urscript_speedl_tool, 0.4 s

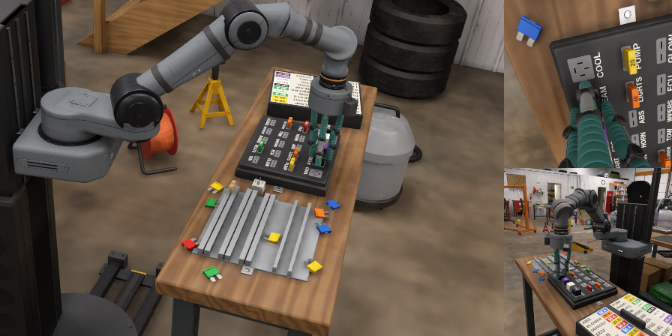R 265 866 1382, 2 100 -3, -96 1 -28, 33. Base. Camera 927, 6 55 83, 99 -11 0

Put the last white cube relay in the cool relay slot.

speedl(in_tool([-0.001, -0.001, -0.012, 0.01, -0.01, 0.00]), a=5)
rq_move(160)
set_base([0.000, 0.000, 0.000])
